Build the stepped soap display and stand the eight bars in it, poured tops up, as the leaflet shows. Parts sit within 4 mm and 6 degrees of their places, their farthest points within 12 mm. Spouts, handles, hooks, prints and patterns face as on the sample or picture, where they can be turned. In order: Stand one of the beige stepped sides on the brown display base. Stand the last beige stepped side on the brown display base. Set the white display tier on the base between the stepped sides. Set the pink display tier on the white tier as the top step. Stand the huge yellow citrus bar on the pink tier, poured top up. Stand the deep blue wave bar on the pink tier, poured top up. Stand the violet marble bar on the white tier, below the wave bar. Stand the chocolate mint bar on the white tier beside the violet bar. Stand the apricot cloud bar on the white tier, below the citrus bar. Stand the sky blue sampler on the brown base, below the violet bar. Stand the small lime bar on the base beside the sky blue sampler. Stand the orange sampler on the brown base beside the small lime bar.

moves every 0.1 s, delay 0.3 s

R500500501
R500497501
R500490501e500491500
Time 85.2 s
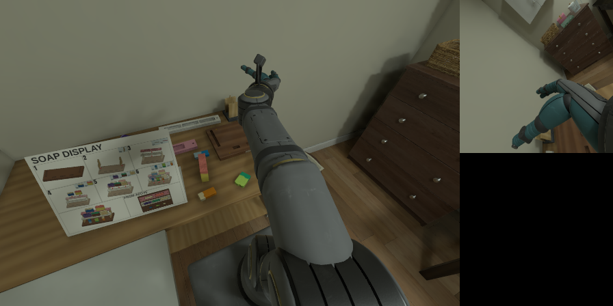C548 R522561385466497594588534533080t513490603i518589604m503590605e524550255

R500481501e500482500
R501472501e501474500
R501469501e501472500
R501469501e501472500
R500474501e499472500
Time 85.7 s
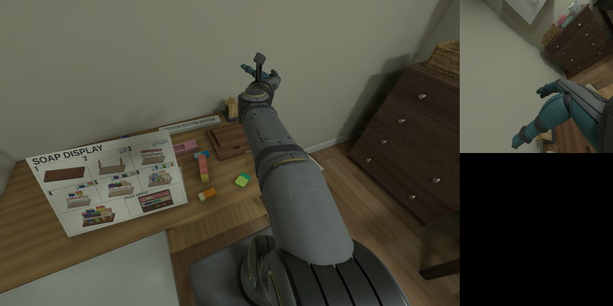C548 R522561385466497594588534533080t513490603i518589604m503590605e524548255

R500482501e498476500
hold
hold
hold
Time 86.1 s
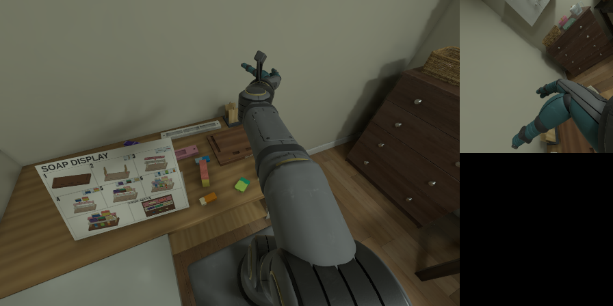C548 R523560385466497594588534533080t513490603i518589604m503590605e524549255

hold
hold
hold
hold
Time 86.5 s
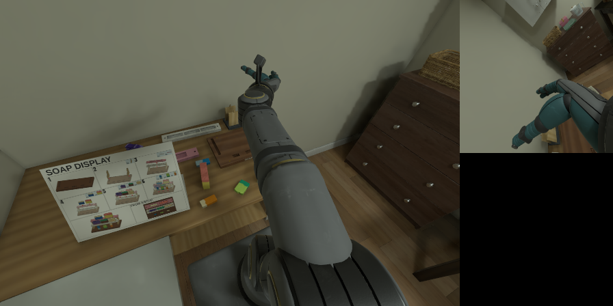C548 R523561385466497594588534533080t513490603i518589604m504590605e523550255

Ri501500500m501500500
Ri502500500
Rm502500500
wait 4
B501500500
B507498499
B520495498
B535491497
B547487497
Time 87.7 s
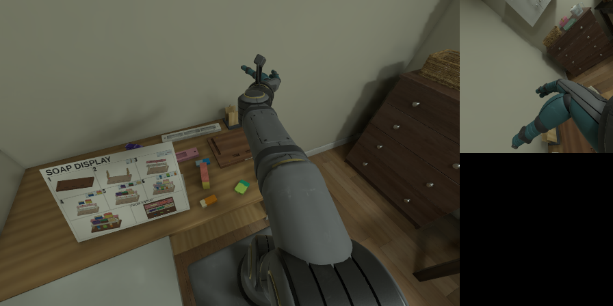C548 R523561385466497594588534533080t513490603i520589604m506590605e523550256

B556485496
B561484495
B562484495
B559484495
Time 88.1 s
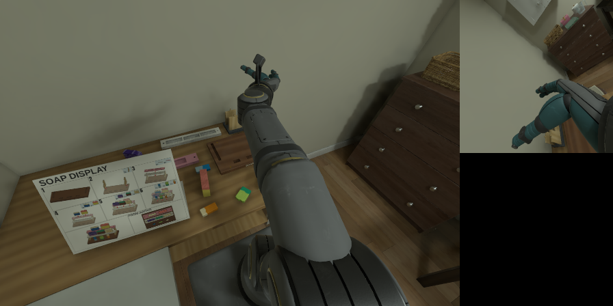C548 R522561386466497594588534533080t513490603i520589604m506590605e523550259

B552486496
B541489496
B528493498
B513496499
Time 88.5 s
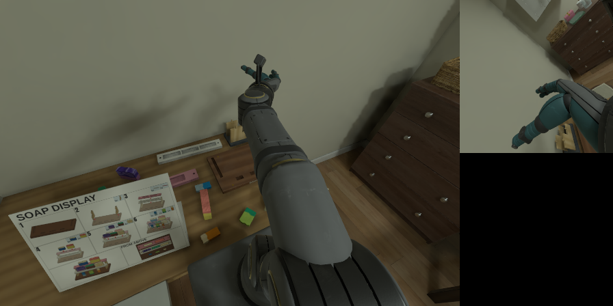C548 R523561385466497594588534533080t513490603i520589604m506590605e524550255

hold
hold
hold
hold
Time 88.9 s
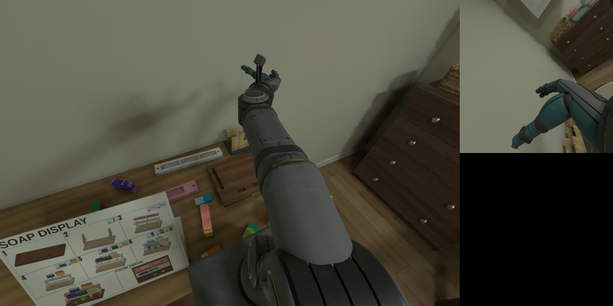C548 R523562385466497594588534533080t513490603i520589604m506590605e524550254

hold
hold
R498511503498497499500t500502501i500495501m500498500
R496522506495494497500t500507501i500490501m500492500
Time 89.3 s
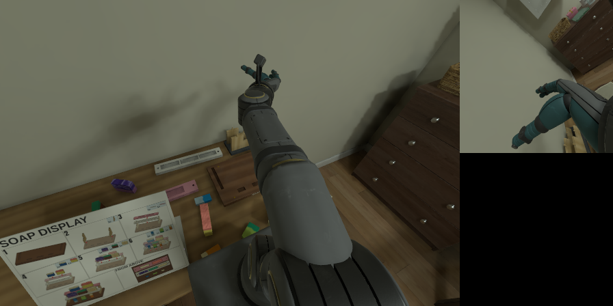C548 R523561385466497594588534533080t513490603i520589604m506590605e524550255

R495533509492489494500t500512501i500486501m500488500
R494536511490486492500t500512501i500488500m500488500
R495535511489484490500i500489500m500488500
R495532511489483488500t500505499i500489500m500488500
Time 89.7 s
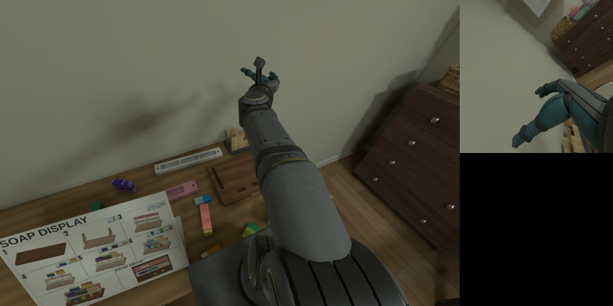C548 R522566386462500593587533536077t513493604i520581606m505585605e524549257

R496529510489483487500t500503498i500489500m500488500e496496516
R497526511490483486500t500507499i500490500m500488500e488497518
R498524511490483486500t500510500i500494500m500495500e488497520
R499523511491483485500t500511500i500496500m500495500
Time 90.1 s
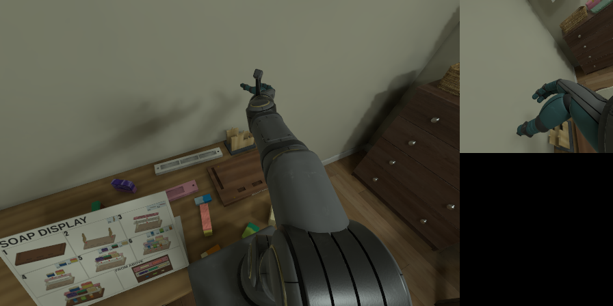C548 R519576389449514585584529546053t513504605i520568606m505571605e524548260

R499522511492483485500i500499500m500499500
R499521511493483485500t500508499i500494499m500493499
R499520512494482485500t500501500i500499500m500498500
R499520512494482485500t500502500i500499500
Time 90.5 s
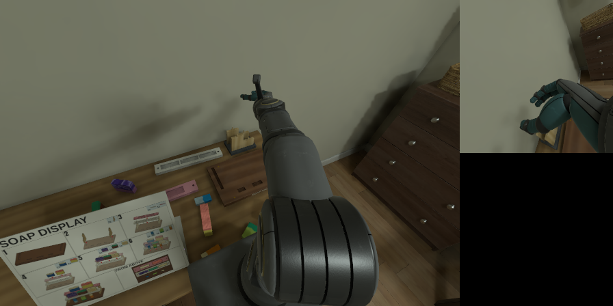C548 R518586392436535569577520561031t513515605i520558606m505560605e522547268

R500520513495482485500t501514497i499495498m500494498
R500520513496482484500t500502500i500502500m500501500
R500520514497482484500
R500519514498482484500
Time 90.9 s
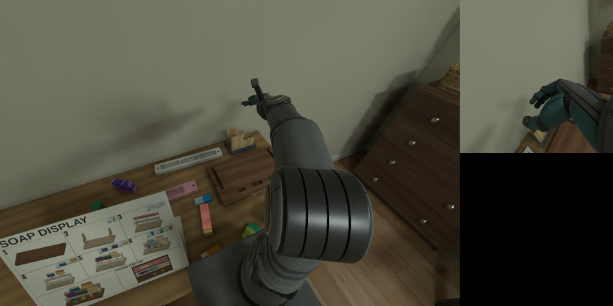C548 R517593395432549554567513573025t513519604i520556605m505557605e524546275

R500520515499482485500
R500520515499482485500
R500521517499481486500
R499522518500481486500
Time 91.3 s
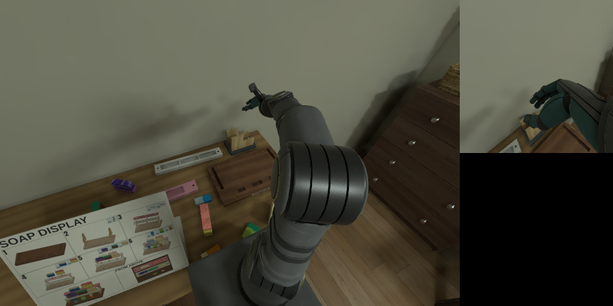C548 R517600398433564537552505585023t513522604i520557605m505558605e527547284

R498525520500480486500
R498528523500480486500
R499531526500480487500
R499533528500480487500
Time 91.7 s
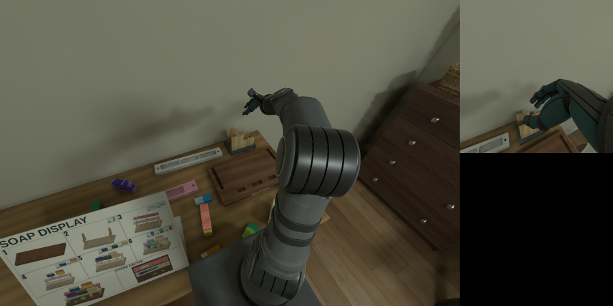C548 R517608404439576521530498595024t513521604i520558605m505558605e532550297

R499534528500480487500
R499535529501480487500
R500536528502480488500
R500537528503480488500
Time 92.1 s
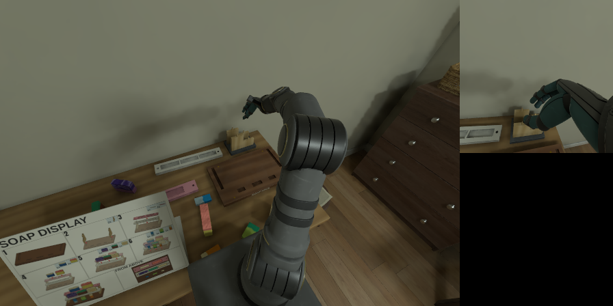C548 R517619412448585507506495600024t513521604i520558605m505558605e535557311

R499540526503480489500
R498543524504481489500
R497545520504482490500
R497544515505485492500
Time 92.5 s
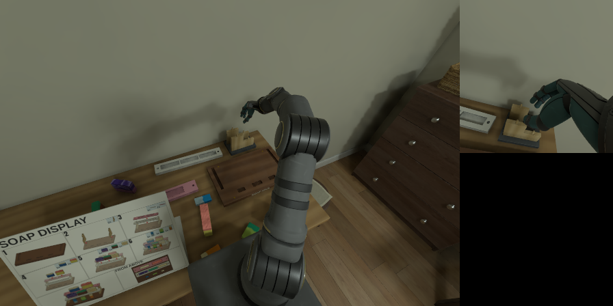C548 R517630420459591499484494599024t513521604i520558605m505558605e537566321

R497538508504490495500
R497529503
R498517500
R499508500
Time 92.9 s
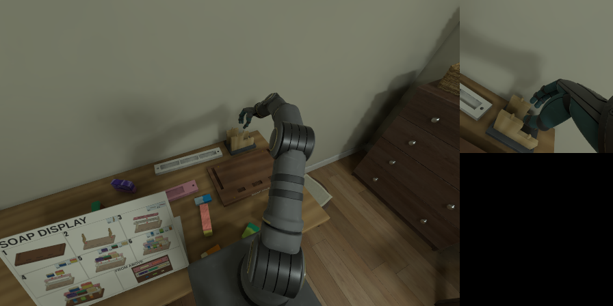C548 R516647427472596495461493592024t513521604i520558605m505558605e538582332

R500502500500500500500
R500500500
hold
hold
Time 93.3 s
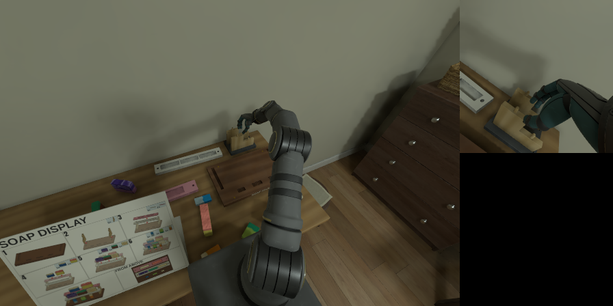C548 R516653428473596496459492591024t513521604i520558605m505558605e539584333

R499506500
R497515499
R496526498
R495534498500500499500
R495538498
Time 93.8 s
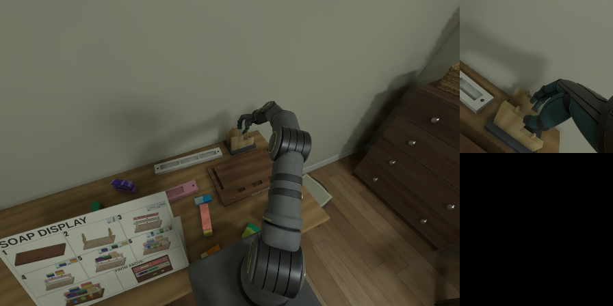C548 R516655428473596496459492591024t513521604i520558605m505558605e539585334

R495540499
R495536499
R496532499t500502500i500497500m500497500
R497525499t500503500i500498500m500499500
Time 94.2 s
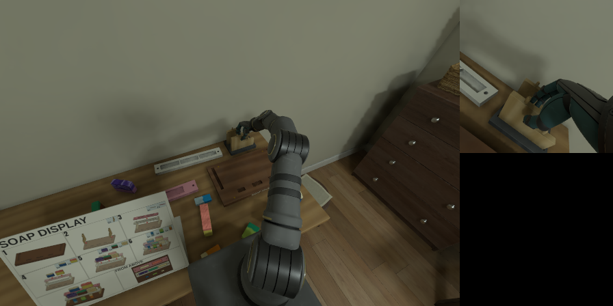C548 R514667427474596496458493591024t513521604i520558605m505558605e539590336

R498518499t501510498i500495499m500496499
R499510500t500501500i500499500m500499500
Rt500507498i500496499m500496499
Rt501512496i499493498m500493498
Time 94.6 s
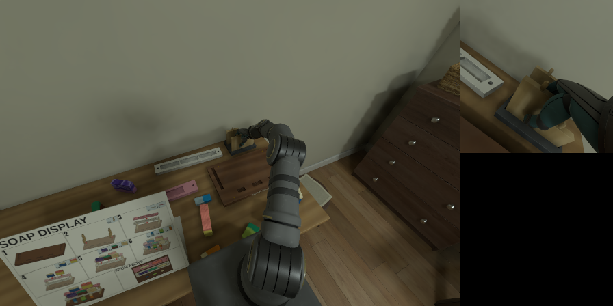C548 R513676427474596496458493591018t513525604i520555605m505556605e540596337

Rt500497501i500499501m500498501
Ri501498501m500497501
Rt500499501i500502501m500501501
Rt501511497i499496498m500495498
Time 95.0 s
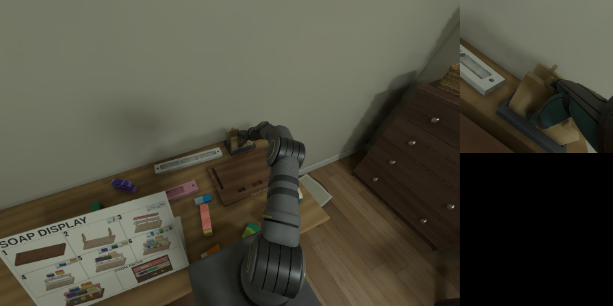C548 R513677427474596496458493591010t513528603i519551605m505551604e540597338

Rt502520494i498492497m499492497
Rt499499500i501496500m500498500
Rt500503499i500499500m500499499
Rt501512496i499496498m500495497
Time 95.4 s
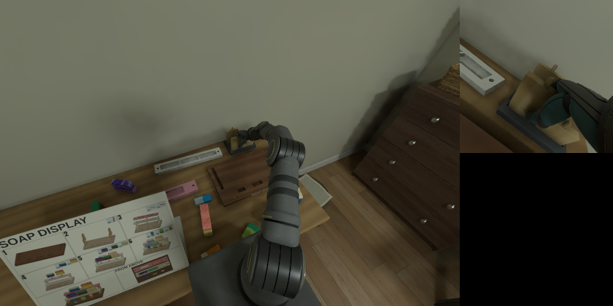C548 R513677427474596496458493591008t513529604i519550604m505549605e540597338

Rt502520493i498493497m499492497
Rt502518493m499493497
Rt502518493i499492497m499492496
hold
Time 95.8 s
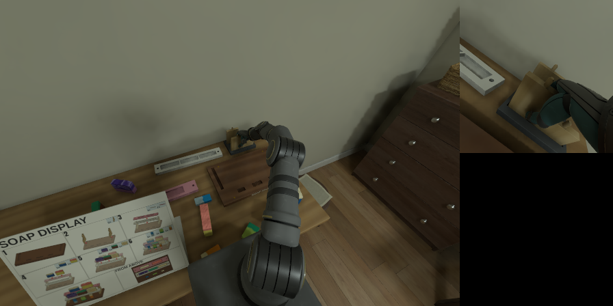C548 R513677427474596496458492591008t513529604i519549605m505549604e540597338

hold
R500494500
R500488500
R501482500500502500500
R504480500500505500500
R510477499498511500500
R517475499497516500500
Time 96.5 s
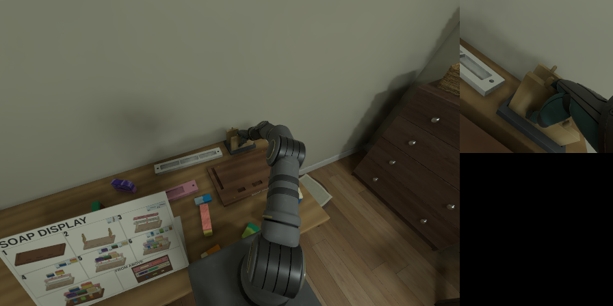C548 R513676427474596496458493591007t513529604i519549605m505549604e540596337

R521473498496520500500
R523474498496523500500
R522477498495524499500
R519481498495524499500
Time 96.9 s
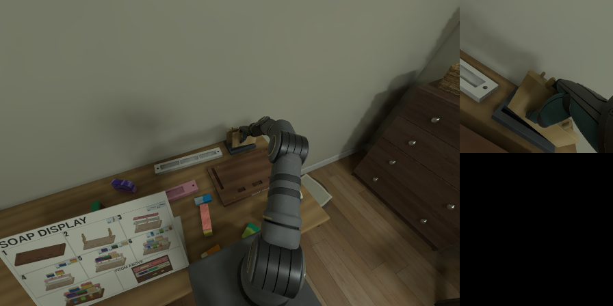C548 R516668427473596497470494595007t513530604i519549605m505549604e539586334

R516485497496524498500
R514489497496524498500
R512493497497524498500
R512496497497524498500
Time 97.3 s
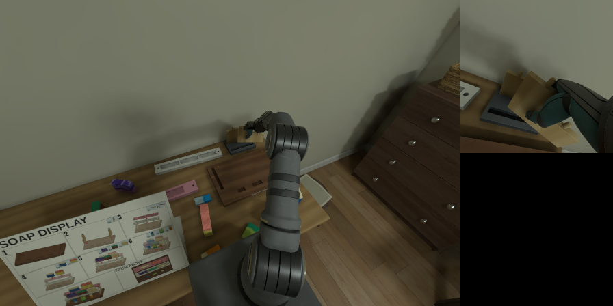C548 R523661426474596499497500600007t513530604i519549605m505549604e533578331

R512499496497524498500
R513500495497524497500
R516503494498525497500
R519506493498525497500
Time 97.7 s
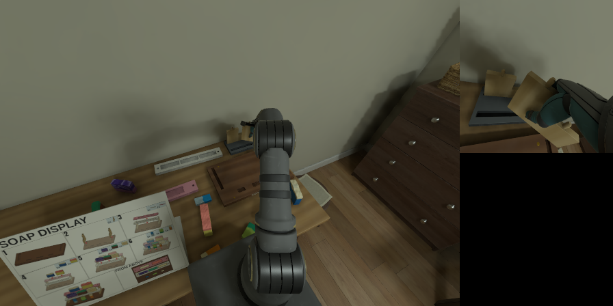C548 R528659425476597503525504597007t513530604i519549605m505549604e523575330

R523508491499525497500
R526510490499524497500
R530512489500524497500t501517493m500492497
R532513488500524496500
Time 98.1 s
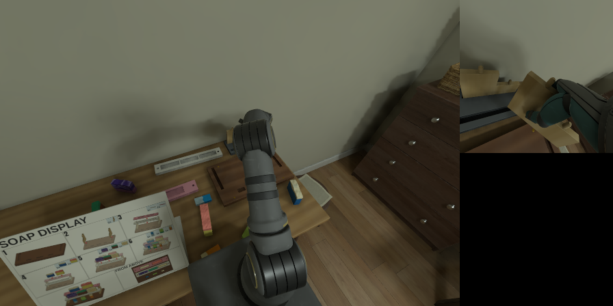C548 R533659423479598506548505587007t513530604i519549605m505549604e515576329

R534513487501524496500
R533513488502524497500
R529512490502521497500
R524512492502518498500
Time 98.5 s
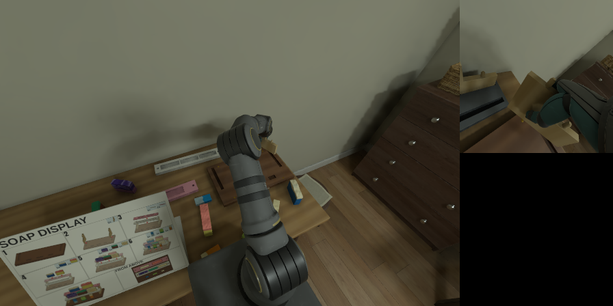C548 R544664420486598511573503568007t513530604i519549605m505549605e505583330

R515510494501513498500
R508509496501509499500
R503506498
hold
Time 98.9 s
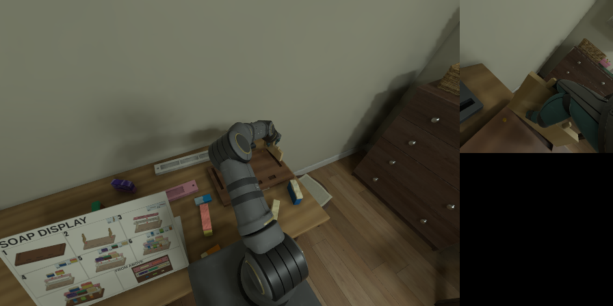C548 R553668416492598516588499548007t513530604i519549605m505549605e501590332

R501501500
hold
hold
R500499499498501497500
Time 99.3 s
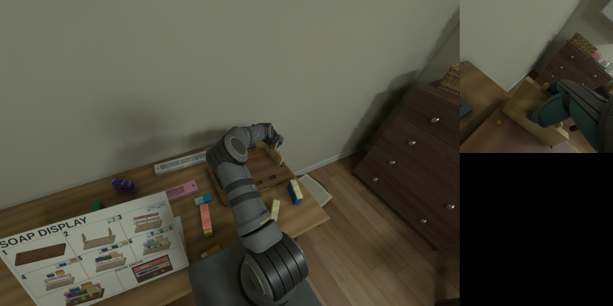C548 R555670416493598517590499543007t513530604i519549605m505549605e500592332

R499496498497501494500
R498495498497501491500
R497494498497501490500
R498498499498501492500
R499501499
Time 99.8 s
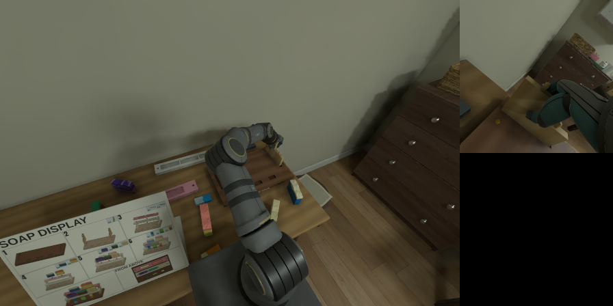C548 R555670416496599515590497543007t513530604i519549605m505549605e499593332

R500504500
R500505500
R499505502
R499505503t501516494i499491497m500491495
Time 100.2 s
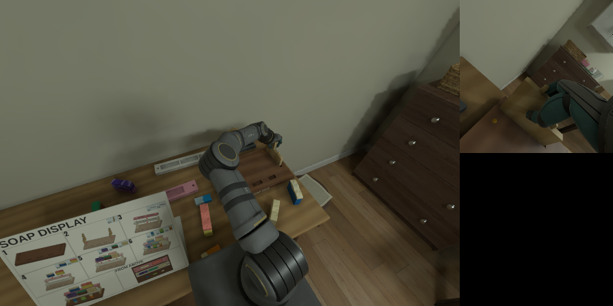C548 R554669415506599513590489542007t513530603i519549605m505549605e495597331

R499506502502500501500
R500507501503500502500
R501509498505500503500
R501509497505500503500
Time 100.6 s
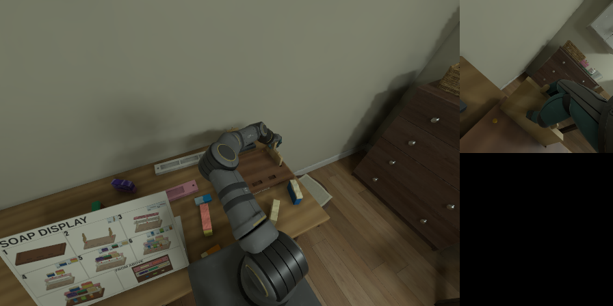C548 R554669416506599513590489542006t512530603i519550605m505549605e495598331

R501510497505500503500
R502509497504500502500
R502509497
hold
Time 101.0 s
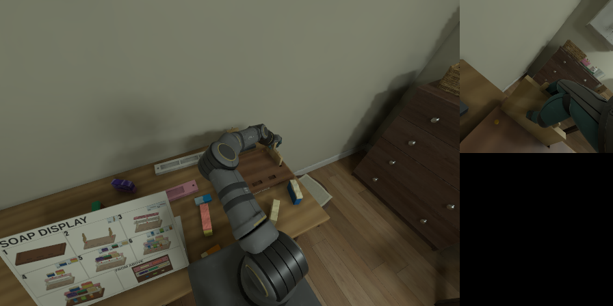C548 R554670415503598519590489541006t513530603i520549605m506549604e495596331

hold
R501505498
hold
hold
